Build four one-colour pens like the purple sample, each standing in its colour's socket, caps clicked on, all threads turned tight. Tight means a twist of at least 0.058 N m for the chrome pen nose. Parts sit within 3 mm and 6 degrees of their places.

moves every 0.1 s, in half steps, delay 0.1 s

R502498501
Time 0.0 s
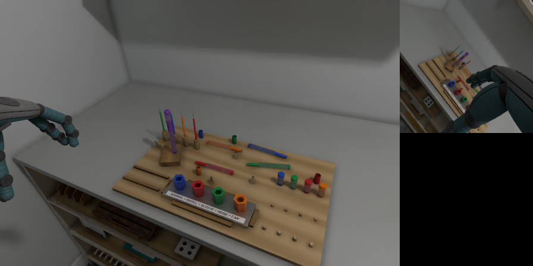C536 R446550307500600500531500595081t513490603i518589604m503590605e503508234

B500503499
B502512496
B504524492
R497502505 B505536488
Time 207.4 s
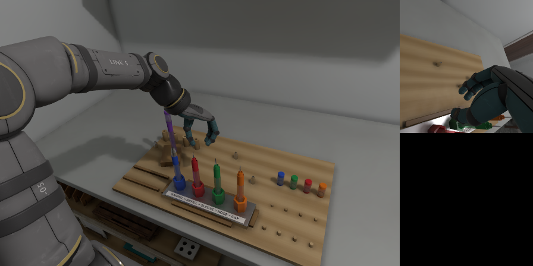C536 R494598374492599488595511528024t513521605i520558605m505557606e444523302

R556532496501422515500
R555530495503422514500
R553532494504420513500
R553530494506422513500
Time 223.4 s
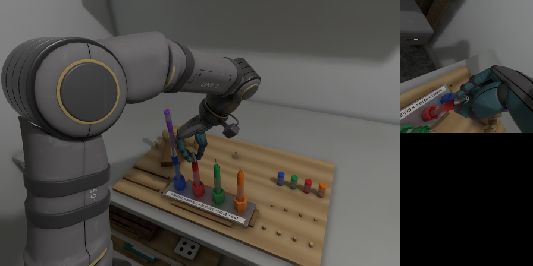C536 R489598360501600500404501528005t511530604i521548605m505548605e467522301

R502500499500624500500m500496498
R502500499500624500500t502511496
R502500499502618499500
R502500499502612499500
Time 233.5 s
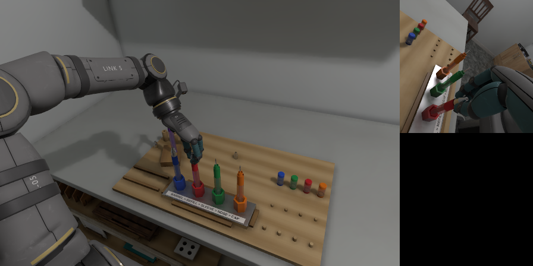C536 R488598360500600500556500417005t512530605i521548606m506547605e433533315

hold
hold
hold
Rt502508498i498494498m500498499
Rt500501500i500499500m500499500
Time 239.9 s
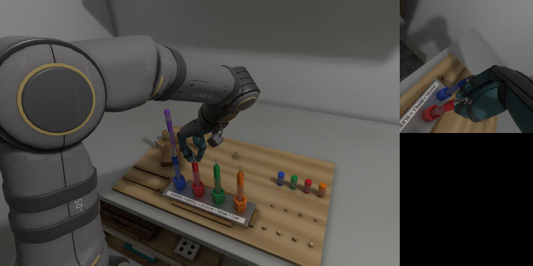C536 R489598360501600499419501558005t512529604i520548606m506546605e465521297

R501500497500620500500
R502500499500618500500t504516495m500494497
R503500501500614500500
R501500502501608497500
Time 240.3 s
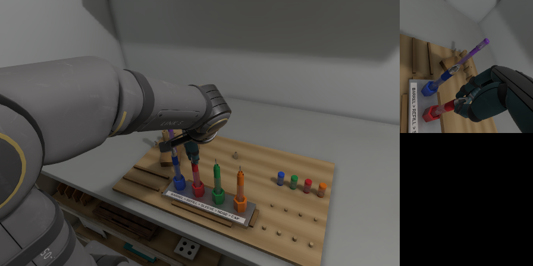C536 R489599360499600499483501599005t512529604i520547606m505546605e461519276

R501498502501602497500
R501498502502598499500
R501500502500598500500
R499500503500602500500
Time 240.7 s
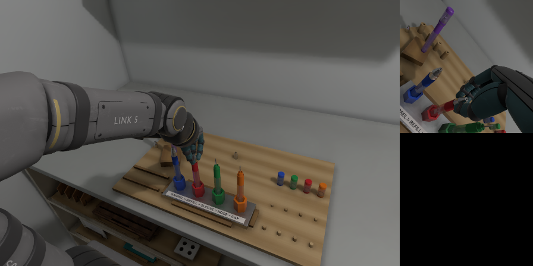C536 R489598360500600500547500588005t512529604i520548606m505546605e451520270

R499500503500610500500e429510555
R499500503500616500500
R501502502500614500500
R501502502502610499500e511500575
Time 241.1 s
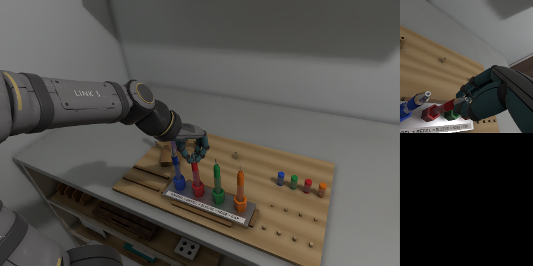C536 R489599360500600499596501528005t512529604i520548606m505546605e438521283

R501500502502604499500e508508579
R499498503502600499500
R498500501500594500500
R500502500498588501500
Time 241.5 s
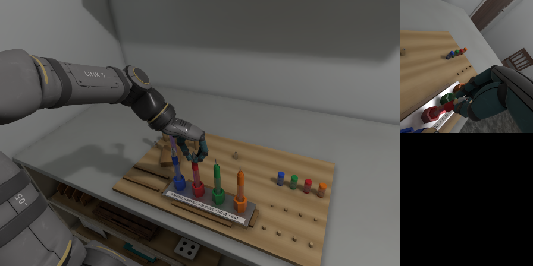C536 R489598360501600500593499463005t512529604i520548606m505546605e436525299

R501504502499584503500
R501504502501580502500
R501502502501570502500e500534563
R501502502500544500500i498489496
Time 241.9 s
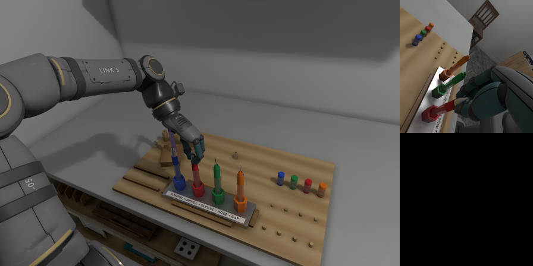C536 R489599360500600500566500425005t510530604i520548606m506547605e432531311

hold
hold
R502500499501500502500t508514495i497488495
hold
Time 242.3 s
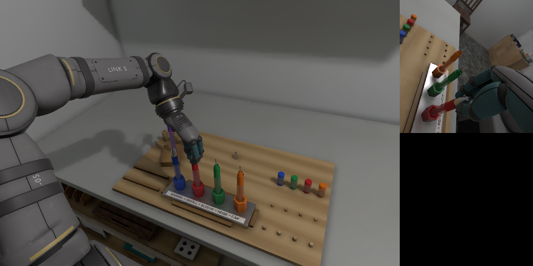C536 R489599360500600499555499416003t509531604i521547606m506546605e433534316

Rt505509497i497492497m499496498
Rt501502500i499498500m500499500
Rt500499500i500501500m500501500
Rt500499500i500501500m501502500
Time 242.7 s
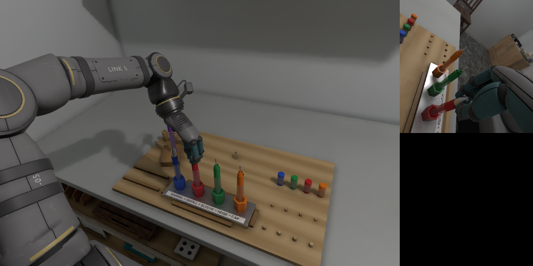C536 R489599360500600500555500416005t509529604i521548606m505546605e433534315

Rt500499500i500502500m500503500
Rt500498500i500503500m500503500
Rt501494500i500508499m500507500
Rt502495500i499507499
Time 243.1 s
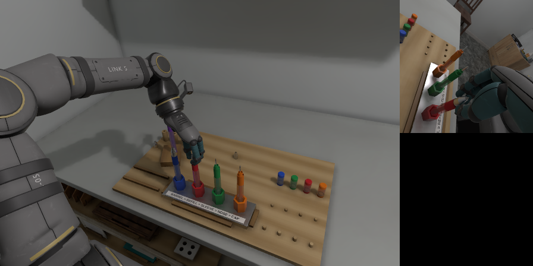C536 R489599360500600500555500416011t509527604i522551606m506550605e433534315

Rt503497500i499504499
hold
R502500499500490500500i499499500
R502500499500462500500
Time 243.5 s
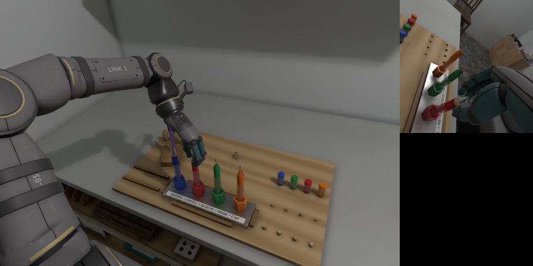C536 R489599360500600500555500417019t512524604i521556605m506555605e433534315

R502498499500432500500e503464438
R502498499500416500500
R504498498500412500500
R504498498500412500500e546452410
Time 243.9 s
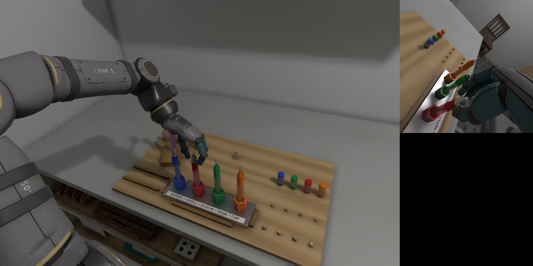C536 R489598360500600500585500447018t512524604i520555605m506555605e433529306

R502500499500420500500
R500502500500450500500
R501502502
R501500502500496500500
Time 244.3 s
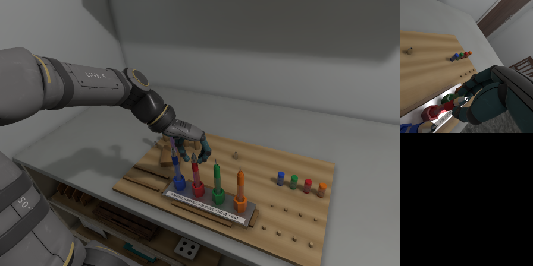C536 R489599360500600500599500488018t512524604i520555605m506555605e441521292

hold
hold
Rt501504500i500497500m500496500
Rt501505500i500495500m500495500
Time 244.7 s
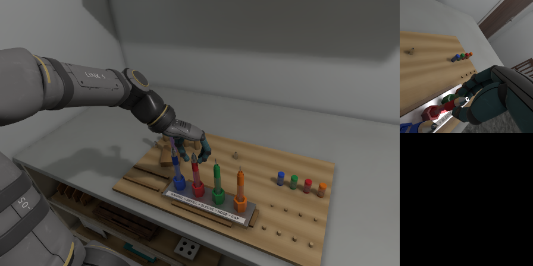C536 R489599360500600500599500489018t512524604i520555605m506554605e442521291

hold
Rt500504500i500495500m500495500
Rt500504500i500495500m500495500
Rt500499500i500496500m500495500
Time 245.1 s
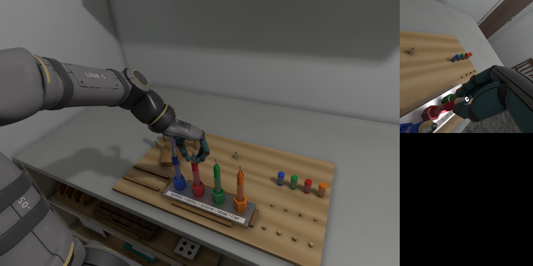C536 R489599360500600500599500488009t513528605i520550606m506549605e442521291

Rt500506498i499498499m499498499
Rt501514495i499495498m499496497
Rt502522491i498493496m499493495
Ri498491497
